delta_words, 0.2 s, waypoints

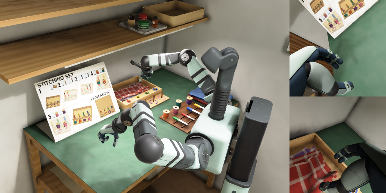R 55 874 1665, -27 95 15, 51 1 86, 54, tips 13 6 104, 20 72 105, 5 73 105, -8 34 56. L -92 846 1006, 0 100 0, 90 0 -44, 40, tips 12 -14 104, 20 -66 105, 6 -66 105, -8 -34 56. Base. Camera 976, 4 51 86, 100 -7 0

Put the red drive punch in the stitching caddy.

R right 5 up 5 near 20 tipaway 0 close 15t500507499i500495500m500497500r500500500 L down 1 open 1t500500500i500500500m500500500r500500500 B500500500
